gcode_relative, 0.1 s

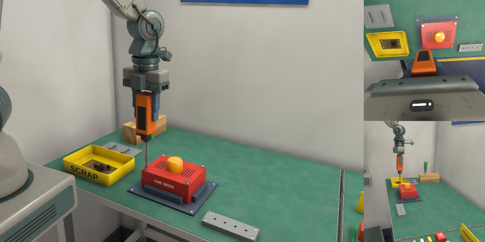R 364 -202 229, 1 0 -100, -9 -100 0, 42. Base. Camera -272 -551 486, 87 34 -35, 38 -93 4

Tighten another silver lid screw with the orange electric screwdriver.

G91 G1 X-0.2 Y-3.6 Z13.0 A0.0 B0.0 C0.0 S31.4
